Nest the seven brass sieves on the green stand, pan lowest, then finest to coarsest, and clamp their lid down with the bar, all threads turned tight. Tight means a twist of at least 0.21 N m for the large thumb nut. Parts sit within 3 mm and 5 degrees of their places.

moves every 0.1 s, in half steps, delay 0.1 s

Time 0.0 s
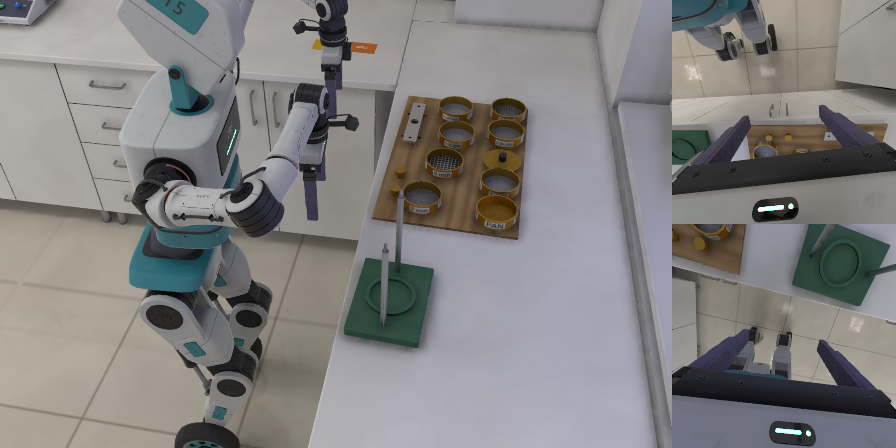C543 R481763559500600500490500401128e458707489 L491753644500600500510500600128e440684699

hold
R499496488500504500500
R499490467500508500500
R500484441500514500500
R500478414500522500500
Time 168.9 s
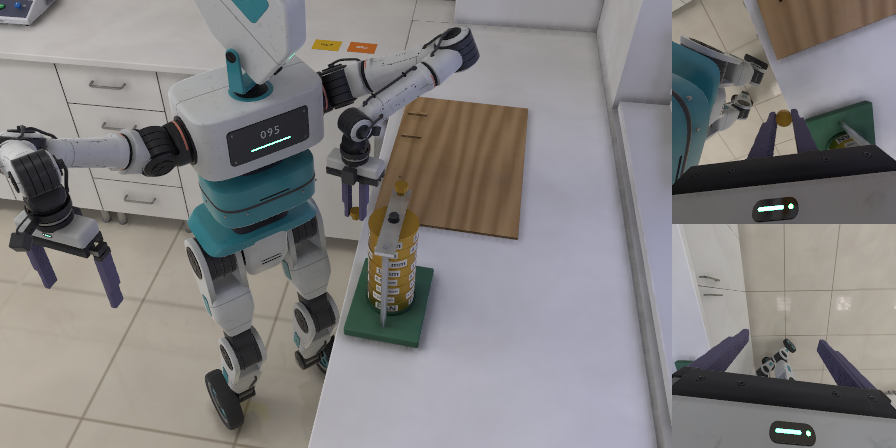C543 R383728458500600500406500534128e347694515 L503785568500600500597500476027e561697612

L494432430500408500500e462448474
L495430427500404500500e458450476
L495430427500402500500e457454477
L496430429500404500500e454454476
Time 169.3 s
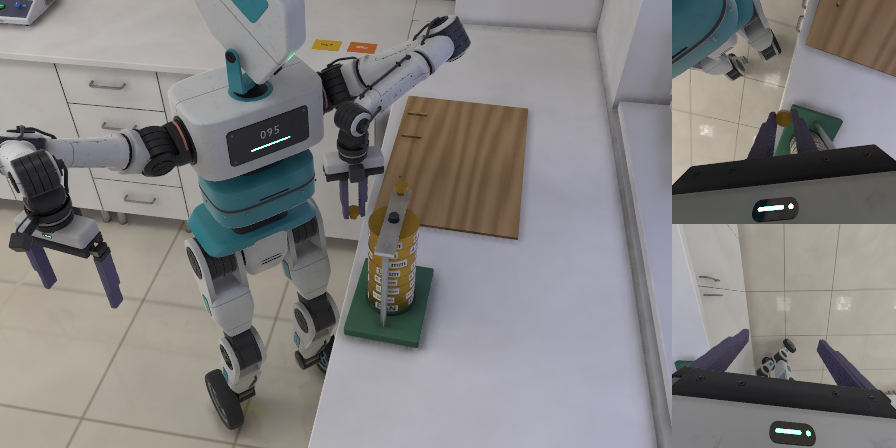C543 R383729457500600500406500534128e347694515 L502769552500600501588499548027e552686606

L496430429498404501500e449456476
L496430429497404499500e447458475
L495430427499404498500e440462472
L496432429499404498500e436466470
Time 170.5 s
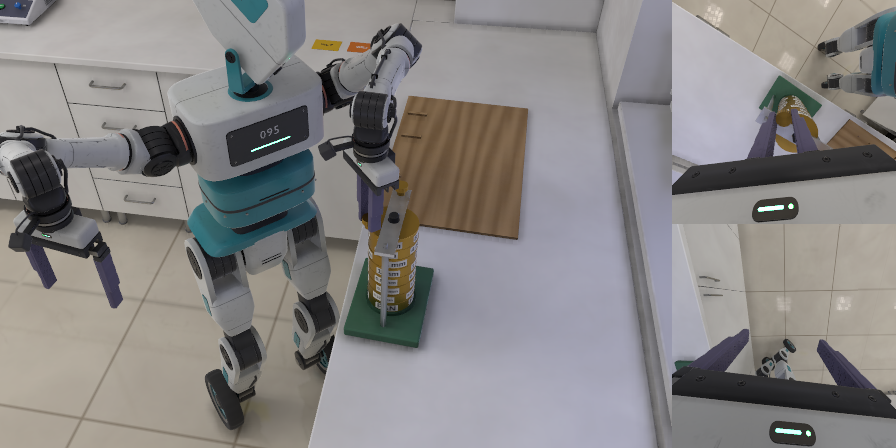C543 R383729457500600500406500534128e347694515 L514737505500600501452499588027e524684577

L520510482e497514488
Le501504497
L502500499
hold
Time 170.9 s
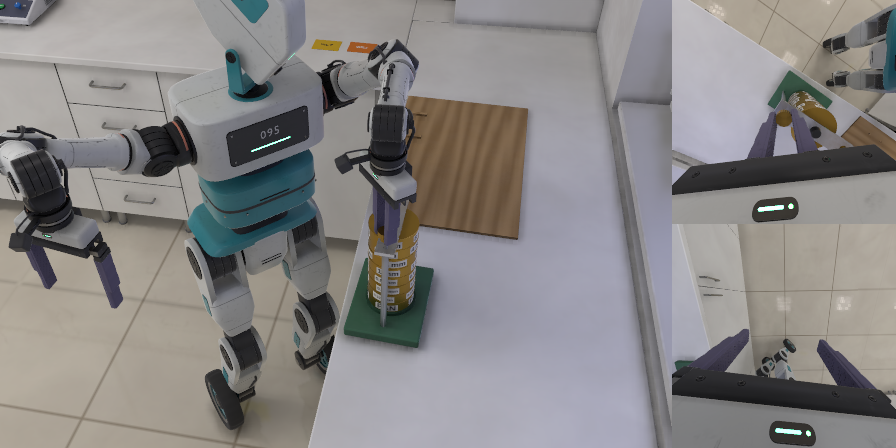C543 R383728458500600500406500534128e347694515 L518738502500600500453500588027e524686575

L500500500501496502500
L500502500501474502500
L500506500500452500500
L500508500499438498500e497490506
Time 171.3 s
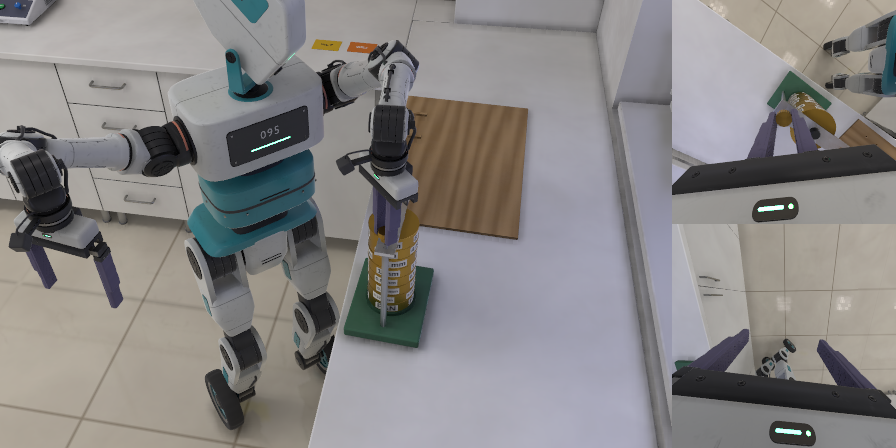C543 R383729457500600500406500534128e347694515 L518739501500600501441499581027e524686575

L502508499500434500500e493490508
L500510500498450501500
L500510500500470500500
L500512500500486500500
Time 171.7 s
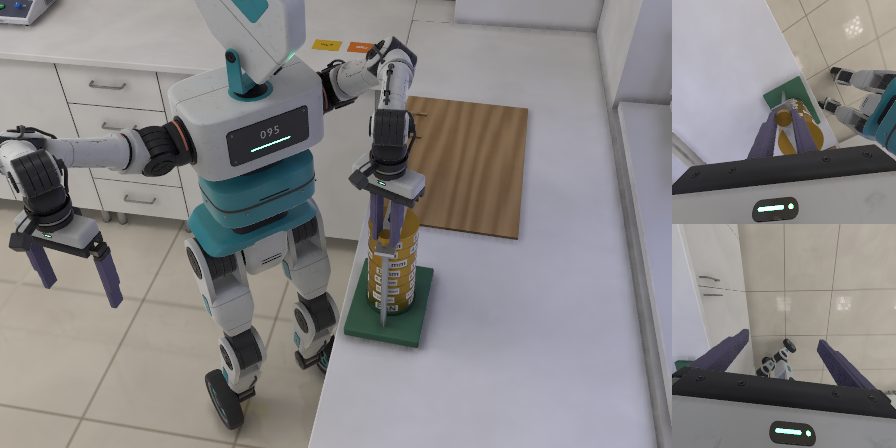C543 R383729457500600500406500534128e347694515 L518741501500600500412500548027e523685576

L500512500
L500508500
hold
hold
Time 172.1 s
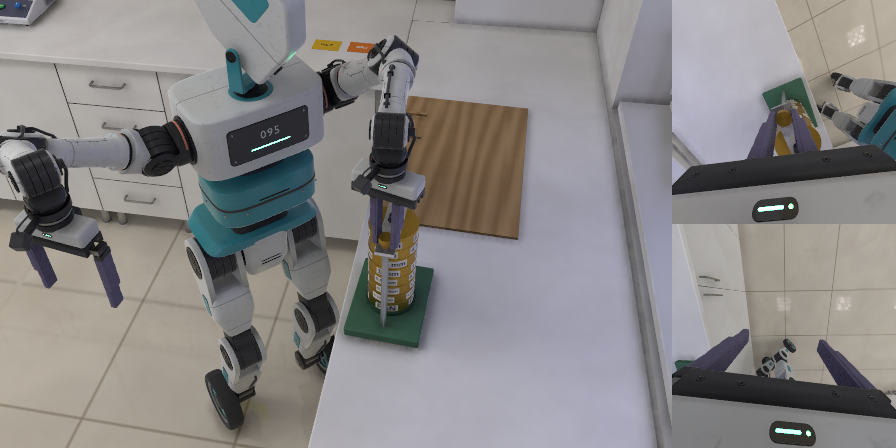C543 R383728458500600500406500534128e347694515 L518743502500600500411500546027e524685576

L499502498500550500500
L499502498500600500500e511512496
L499504498500616500500
L499504498500616500500e511512496
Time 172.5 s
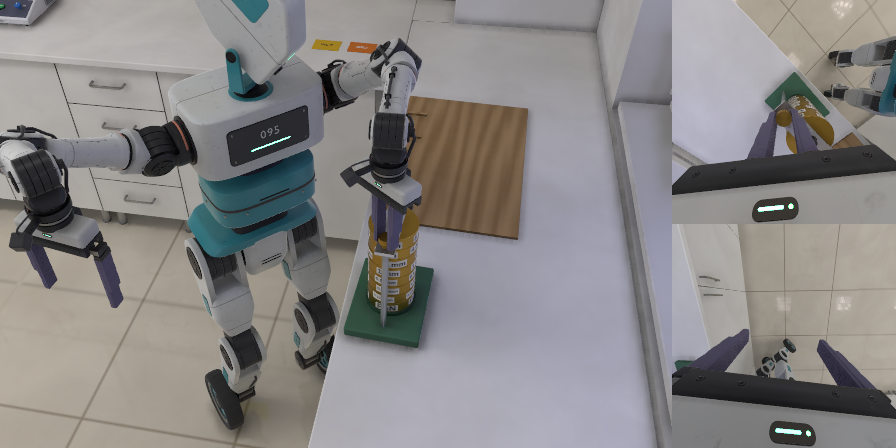C543 R383728458500600500406500534128e347694515 L518743502500600500453500588027e526687575

L499504498500616500500
L497504499500616500500
L498504501500616500500e510512497
L498504501500616500500
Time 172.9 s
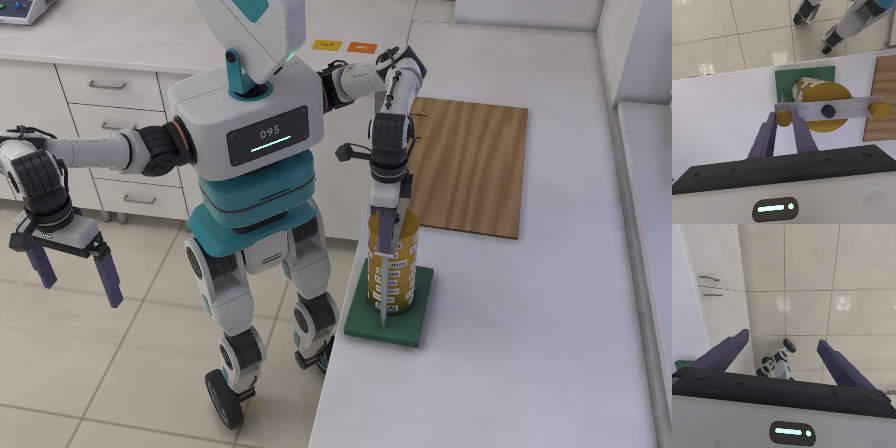C543 R383729457500600500406500534128e347694515 L518743501500600500538500592027e528689575

L498504501500616500500e509510495
L498502501500616500500
L498504501500616500500
L498504501500616500500e507512496
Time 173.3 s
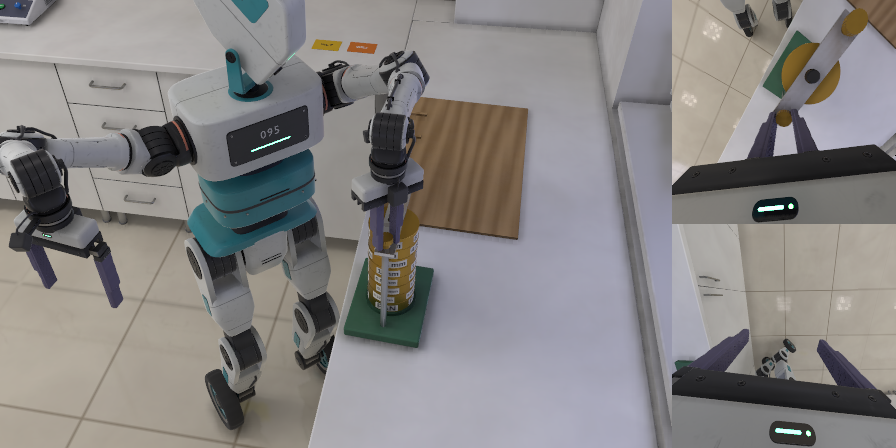C543 R383729457500600500406500534128e347694515 L518743501500600500596500529027e530692574

L499504503500616500500
L501504502500616500500e507508496
L501504502502616499500
L501504502500616500500
